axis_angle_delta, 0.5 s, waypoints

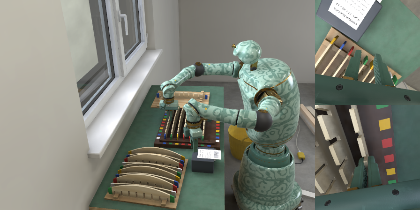R 639 -25 66, -1 2 -100, 98 -18 -1, 5. L 534 439 165, -1 1 -100, -20 98 1, 25. Base. Camera 654 1621 1001, 3 -89 -45, -100 0 -6

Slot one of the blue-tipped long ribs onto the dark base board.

right position: 0.0 0.0 -0.4; rotation: -0.89 0.45 -0.10 0.2; gripper: 0.0
left position: 0.1 0.0 0.0; rotation: 0.26 -0.47 -0.85 0.4
base: 0.0 0.0 0.0
